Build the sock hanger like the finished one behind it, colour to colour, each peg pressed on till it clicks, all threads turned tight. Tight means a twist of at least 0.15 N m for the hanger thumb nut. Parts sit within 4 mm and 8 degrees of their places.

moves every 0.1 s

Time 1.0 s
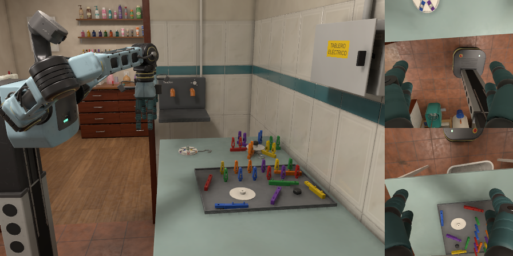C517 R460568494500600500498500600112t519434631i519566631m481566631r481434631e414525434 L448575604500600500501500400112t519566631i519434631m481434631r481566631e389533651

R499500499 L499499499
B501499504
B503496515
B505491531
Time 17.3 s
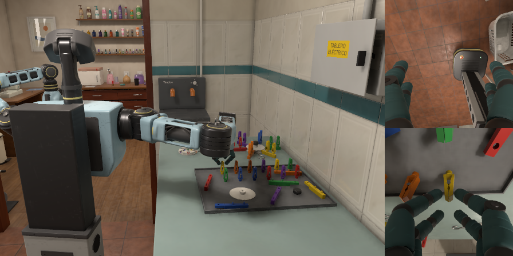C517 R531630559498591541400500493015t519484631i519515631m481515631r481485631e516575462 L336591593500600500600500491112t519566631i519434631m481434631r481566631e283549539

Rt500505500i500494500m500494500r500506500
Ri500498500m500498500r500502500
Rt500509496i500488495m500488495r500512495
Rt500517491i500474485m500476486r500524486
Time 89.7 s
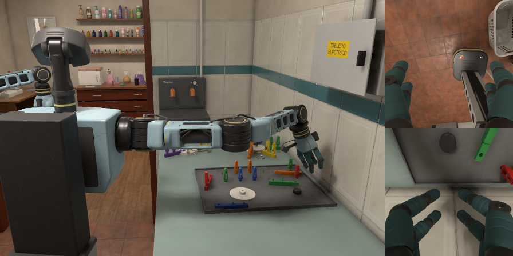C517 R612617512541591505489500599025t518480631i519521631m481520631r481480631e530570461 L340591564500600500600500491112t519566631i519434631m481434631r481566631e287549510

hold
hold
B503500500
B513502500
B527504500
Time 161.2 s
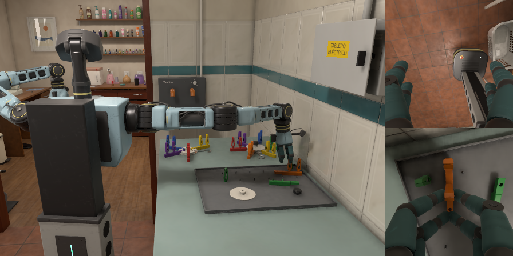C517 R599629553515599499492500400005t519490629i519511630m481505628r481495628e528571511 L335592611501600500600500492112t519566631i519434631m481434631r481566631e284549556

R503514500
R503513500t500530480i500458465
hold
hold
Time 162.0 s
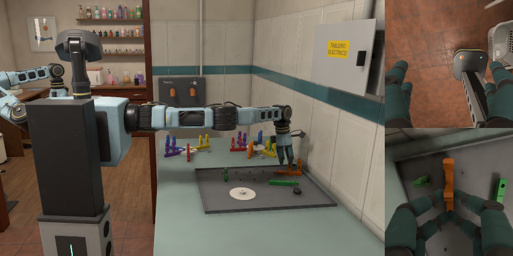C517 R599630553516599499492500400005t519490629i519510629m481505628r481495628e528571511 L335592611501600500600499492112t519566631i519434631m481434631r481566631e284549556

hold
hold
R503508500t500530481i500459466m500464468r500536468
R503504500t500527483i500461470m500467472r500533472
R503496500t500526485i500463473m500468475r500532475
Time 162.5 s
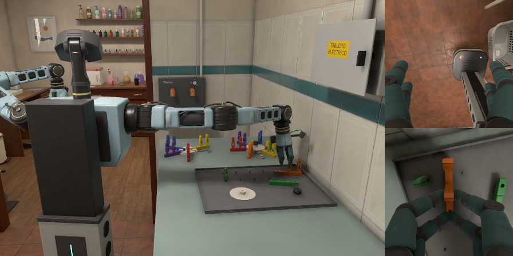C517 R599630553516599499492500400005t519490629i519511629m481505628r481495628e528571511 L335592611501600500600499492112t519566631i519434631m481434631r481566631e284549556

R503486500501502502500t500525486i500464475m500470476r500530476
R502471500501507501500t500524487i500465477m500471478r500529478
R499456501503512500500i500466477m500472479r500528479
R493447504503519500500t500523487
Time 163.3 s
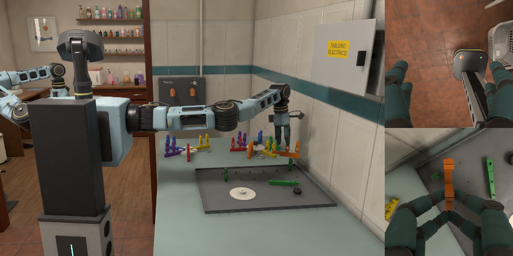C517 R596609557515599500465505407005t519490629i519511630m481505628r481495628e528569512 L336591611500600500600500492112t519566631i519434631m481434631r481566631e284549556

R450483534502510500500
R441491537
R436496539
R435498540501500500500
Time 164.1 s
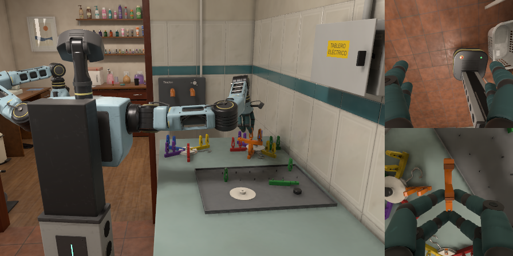C517 R559603585517599501454508411005t519490629i519511630m481505628r481495628e528569514 L336591611500600500600500492112t519566631i519434631m481434631r481566631e284549556

R434498541
R434498541
R435498541501500500500e494506542 Le500500500
R435499541
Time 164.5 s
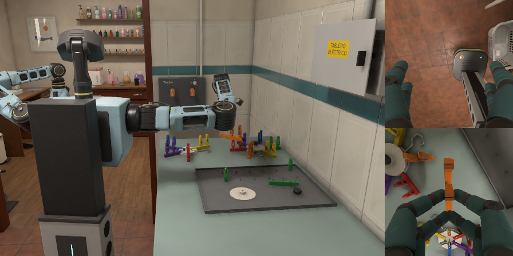C517 R538603599517599501454508411005t519490629i519511630m481505628r481495628e527572526 L336591611500600500600500492112t519566631i519434631m481434631r481566631e284549556

R436498541
R436498540
R438498538
R444498534
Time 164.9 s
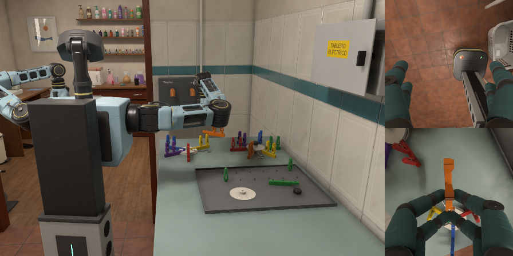C517 R518603613517599501454509412005t519490629i519511630m481505628r481495628e523573542 L336591611500600500600500492112t519566631i519434631m481434631r481566631e284549556

R453498529e482495537
R465499521e485491526 Le501498501
R476499514501500500500e489491518
R486499507e494495509
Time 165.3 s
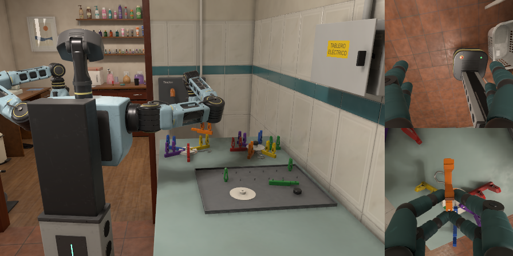C517 R505602622517599501454509412005t519490629i519511630m481505628r481495628e518572552 L336592611500600500600500492112t519566631i519434631m481434631r481566631e284549556

hold
hold
hold
hold
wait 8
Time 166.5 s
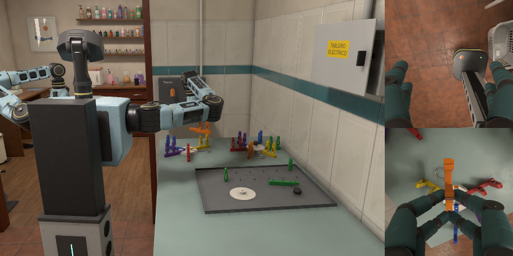C517 R504602623517599502454509412005t519490629i519511630m481505628r481495628e518571553 L336591611500600500600500492112t519566631i519434631m481434631r481566631e284549556

R501503498498500501500
R503509496496500501500
R506518493494500502500
R507527492492500503500
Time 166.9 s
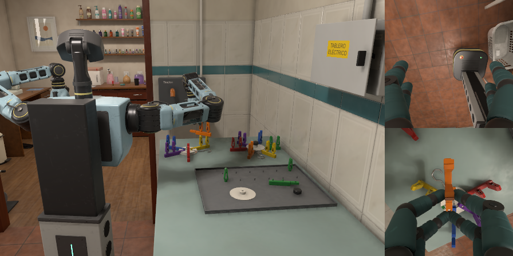C517 R505606622515599497454505411005t519490629i519511630m481505628r481495628e518572553 L336591611500600500600500492112t519566631i519434631m481434631r481566631e284549556

R507536492492500503500
R506542494494500502500
R504544495
R502542497
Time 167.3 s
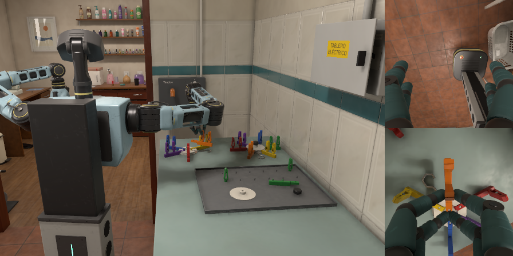C517 R506620620513599490454497411005t519490629i519511630m481505628r481495628e518576552 L336591611500600500600500492112t519566631i519434631m481434631r481566631e284549556

R500533498
R499523498500500500500
R499513498
hold
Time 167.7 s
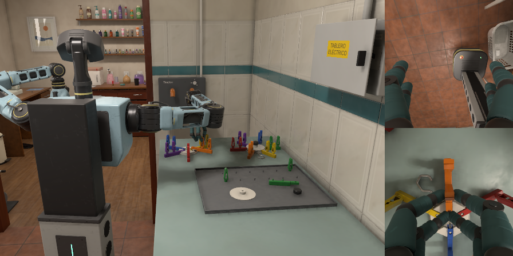C517 R506627620513599490454497411005t519490629i519511630m481505628r481495628e519578551 L336591611500600500600500492112t519566631i519434631m481434631r481566631e284549556

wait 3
R500500499
R499501500
R499503500500499501500
R499504499
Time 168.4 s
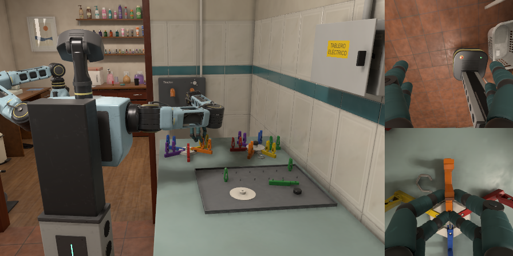C517 R506628620513599490454497411005t519490629i519511630m481505628r481495628e519579551 L336591611500600500600500492112t519566631i519434631m481434631r481566631e284549556

R499506499
R500507498500500500500
R500507498500502500500
R499506498500503500500
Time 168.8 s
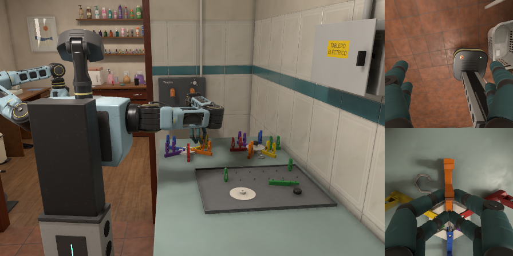C517 R506630620512599490454497411005t519490629i519511630m481505628r481495628e519579551 L336591611500600500600500492112t519566631i519434631m481434631r481566631e284549556

R499504498500504500500
hold
R500501499500502500500
R500501499
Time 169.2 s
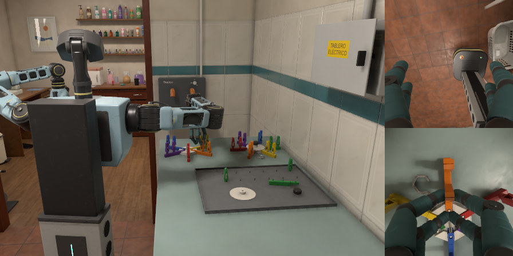C517 R506631620512599490451497413005t519490629i519511630m481505628r481495628e519580551 L336591611500600500600500492112t519566631i519434631m481434631r481566631e284549556

hold
hold
R500500499
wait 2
Rt500521489
R500499499
hold
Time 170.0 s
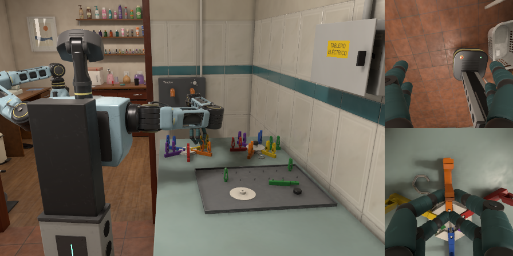C517 R506631620512599490451497413005t519490629i519511630m481505628r481495628e518580551 L336591611500600500600500492112t519566631i519434631m481434631r481566631e284549556

Rm500474481r500526481
Rm500475481r500525481
Rt500520489i500468479m500477482r500523482
R500500499t500510496i500483492m500490493r500510493
R500501499t500499500i500501500m500504500r500496500
Rt500498500i500502500m500506501r500494501
Rt500496500i500504500m500508501r500492501
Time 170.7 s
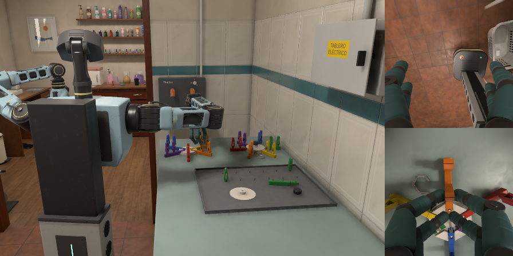C517 R506631620512599490451497413010t519488630i519514630m481508628r481492628e518580551 L336591611500600500600500492112t519566631i519434631m481434631r481566631e284549556

R500501499t500492500i500507500m500512502r500489502
Rt500491501i500508500m500511502r500489502
Rt500495501i500504501m500508502r500492502
hold
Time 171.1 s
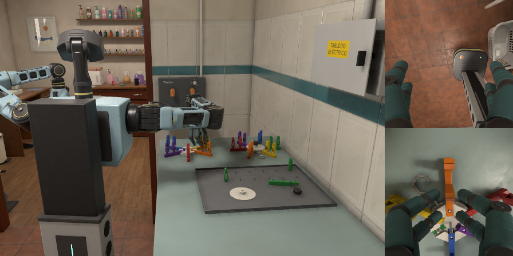C517 R506632620512599490451497413025t519480630i519520630m481519630r481481630e518580551 L336591611500600500600500492112t519566631i519434631m481434631r481566631e284549556

Rm500502501
hold
R500497498
R500493498
R502486498501502499500
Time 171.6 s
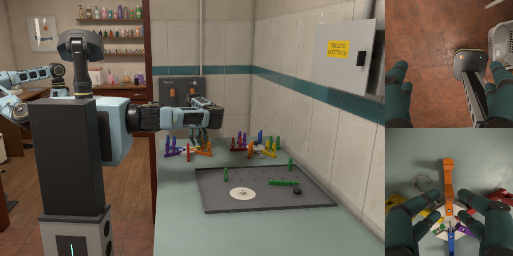C517 R506630620512599490451497413025t519480631i519520631m481521631r481479631e519580551 L336591611500600500600500492112t519566631i519434631m481434631r481566631e284549556

R505479497501504499500m500499500
R514475493502510498500
R525475488503518496500
R540478481506528494500
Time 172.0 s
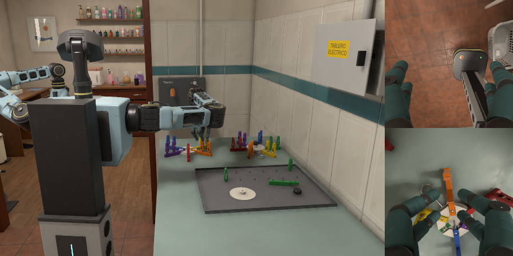C517 R511623618513599491440501420025t519480631i519520631m481521631r481479631e520577549 L336591611500600500600500492112t519566631i519434631m481434631r481566631e284549556

R554484475508537492500
R565491470511545492500
R572495466512549491500
R576497464513551491500
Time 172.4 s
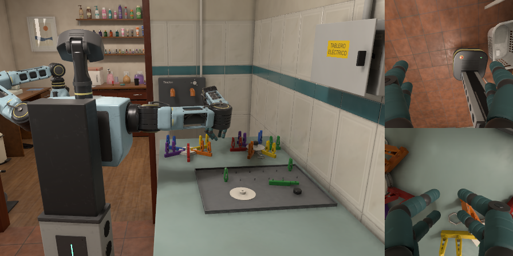C517 R532620608519598494410515459025t519480631i519520631m481520631r481479631e525575537 L336591611500600500600500492112t519566631i519434631m481434631r481566631e284549556

R577497462514552491500
R578497461515552491500
R577496459517552492500
R577496458517551492500
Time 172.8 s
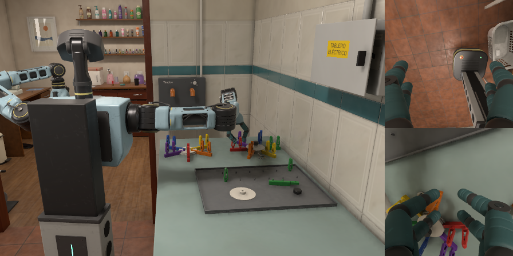C517 R558619595526597498405525520024t519480631i519520631m481520631r481479631e528573523 L336591611500600500600500492112t519566631i519434631m481434631r481566631e284549556

R577495456518551492500
R576496455519551493500
R575496454520550493500
R573497454521549494500
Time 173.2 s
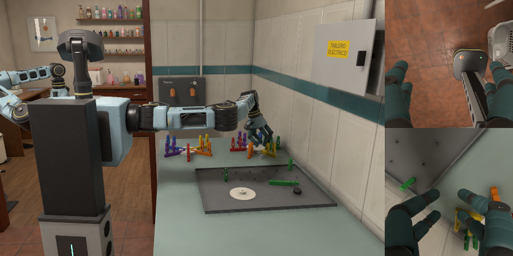C517 R582618580533595501435522572024t519480631i519520631m481520631r481479631e528570513 L336591611500600500600500492112t519566631i519434631m481434631r481566631e284549556

R571498454521548495500
R563500458520543495500e500502491
R553502464517537496500
R538505473513527497500
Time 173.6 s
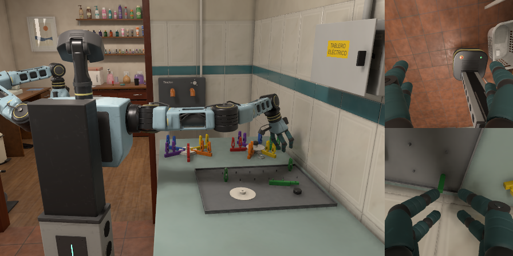C517 R603619566538592504477506597024t519480631i519520631m481520631r481479631e527570509 L336591611500600500600500492112t519566631i519434631m481434631r481566631e284549556

R524506482509518498500
R513505490505510498500
hold
hold
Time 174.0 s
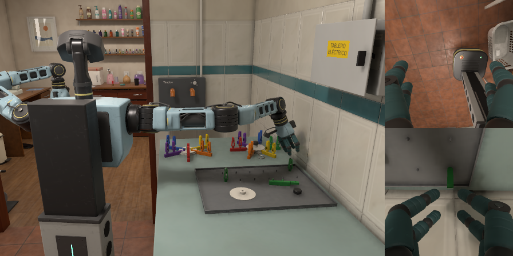C517 R607620563540591504489500599024t519480631i519520631m481520631r481479631e527570509 L336591611500600500600500492112t519566631i519434631m481434631r481566631e284549556

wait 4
R498499499
hold
R498498499
hold
hold
hold
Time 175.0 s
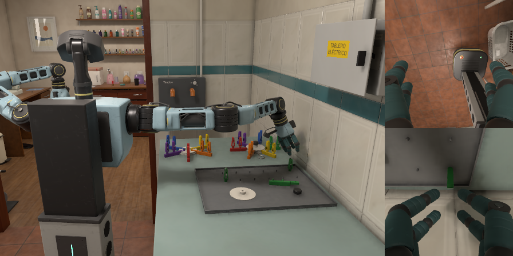C517 R607620563541591504489500599024t519480631i519520631m481520631r481479631e527570509 L336591611500600500600500492112t519566631i519434631m481434631r481566631e284549556

R500503500
R502507501
R505514502
R507519502501499500500
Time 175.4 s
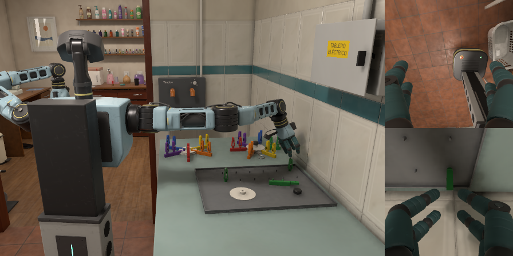C517 R608623563541591504489500599024t519480631i519520631m481520631r481479631e528571511 L336591611500600500600500492112t519566631i519434631m481434631r481566631e284549556

R508521503
R508520501t500504500i500495500m500496500r500504500
R506515501
R504511500t500504500i500495500m500496500
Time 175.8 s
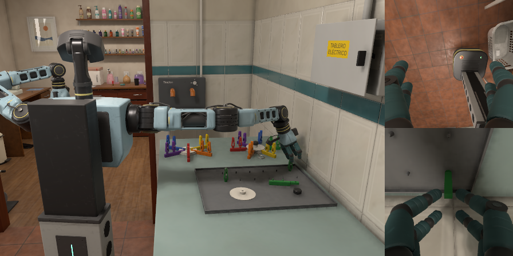C517 R611630564540591505488500599017t519483631i519517631m481517631r481482631e528572514 L337591611500600500600500492112t519566631i519434631m481434631r481566631e284549556

Rt500504500i500495500m500496500r500504500
Rt500504500i500495500m500496500
Rt500504500i500495500m500496500r500504500
Rt500504500m500496500r500504500
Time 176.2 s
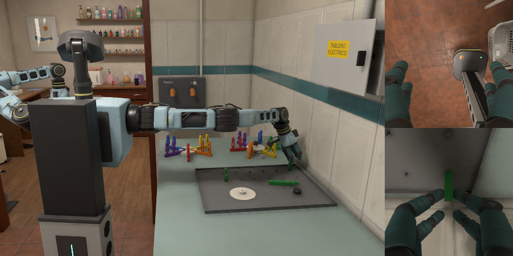C517 R612631564541591506488499599010t519487631i519513632m481513631r481486631e528573516 L336591611500600500600500492112t519566631i519434631m481434631r481566631e284549556

Rt500499500i500500499m500496500
Ri500500499r500504500
Rt500506498i500490496m500493497r500506498
Rt500516493i500476488m500480489r500520490
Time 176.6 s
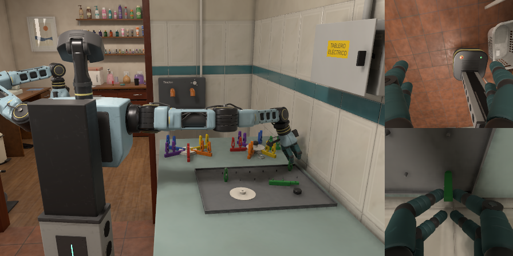C517 R612631564541591505488499599008t519488631i519511631m481507629r481491630e528573516 L337591611500600500600500492112t519566631i519434631m481434631r481566631e284549556

Rt500524487i500465478m500470479r500530480
Rt500525486i500464475m500472479r500529479
Ri500464475m500473480r500527480
Rt500523487m500473481
R499497499
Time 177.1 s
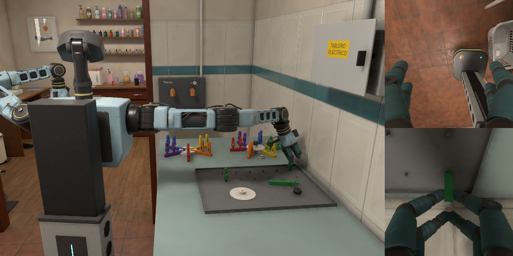C517 R612631564541591505488499599005t519489630i519510630m481504627r481494628e528573516 L336591611500600500600500492112t519566631i519434631m481434631r481566631e284549556

R499494499r500527481
R498489497
R496482495500501500500
R492478489500502500500
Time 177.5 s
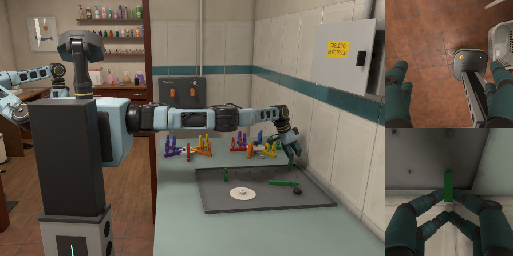C517 R611627563541591505488499599005t519489630i519510630m481504627r481494628e528572514 L337591611500600500600500492112t519566631i519434631m481434631r481566631e284549556

R485475481500503500500
R478478469500505500500
R469483458500507501500e490487445
R462489448500509501500
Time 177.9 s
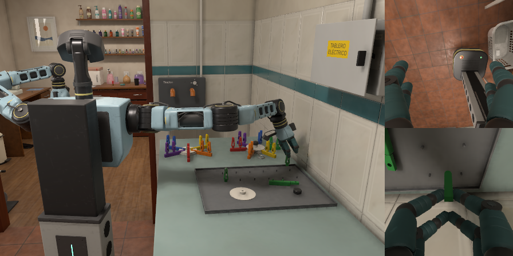C517 R604621554541591503494500600005t519489630i519510630m481504627r481494628e526568502 L336591611500600500600500492112t519566631i519434631m481434631r481566631e284549556

R457494442500510501500
R455499439500510501500
R455501439500510502500
R458502444500510502500e467491449
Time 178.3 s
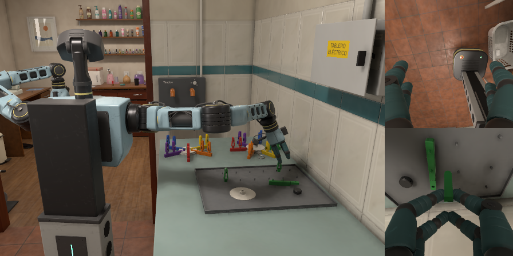C517 R590620535541591498505499600005t519489630i519510630m481504627r481494628e517563481 L336591611500600500600500492112t519566631i519434631m481434631r481566631e284549556

R463503451499509502500e470494459
R471503462499507501500
R480504473
R487503483500503501500
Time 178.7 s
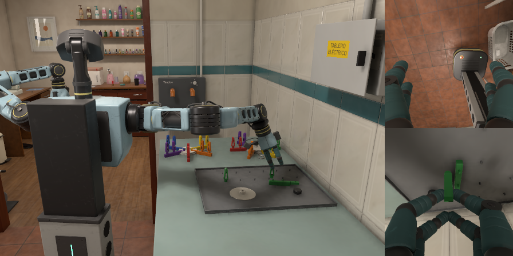C517 R580621523541591495512500599005t519489630i519510630m481504627r481494628e508561470 L336591611500600500600500492112t519566631i519434631m481434631r481566631e284549556

hold
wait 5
R500500499
hold
hold
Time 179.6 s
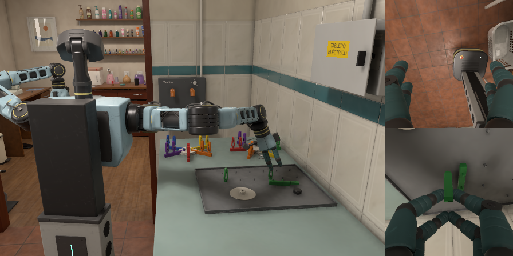C517 R579621522540592495514500599005t519489630i519510630m481504627r481494628e507561469 L336591611500600500600500492112t519566631i519434631m481434631r481566631e284549556

hold
R500499499
B502504500
B504508500
B504508500
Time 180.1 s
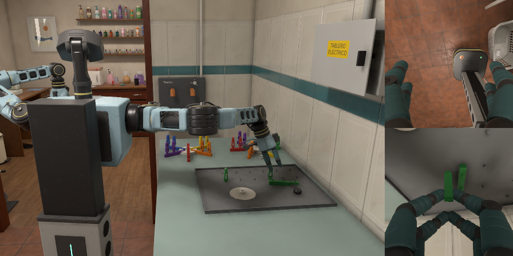C517 R579622523540592495514500599005t519489630i519510630m481504627r481494628e505561470 L336591611500600500600500492112t519566631i519434631m481434631r481566631e283549557

hold
hold
hold
hold
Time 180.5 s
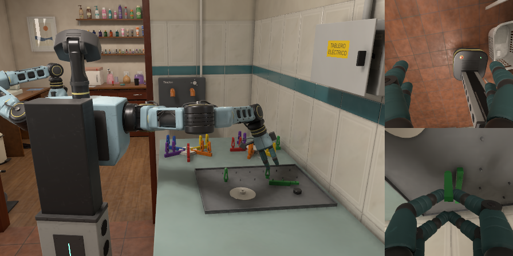C517 R577621524540591495514500599005t519489630i519510630m481504627r481494628e504561470 L334591612500600500600500492112t519566631i519434631m481434631r481566631e282549557

hold
hold
hold
hold
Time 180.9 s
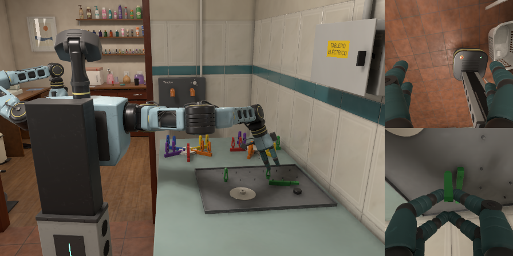C517 R577621524540592495514500599005t519489630i519510630m481504627r481494628e504561470 L334591612500600500600500492112t519566631i519434631m481434631r481566631e282549557

Rt500523488i500463474
hold
hold
hold
R502500502t500530481i500457462m500466470r500535470
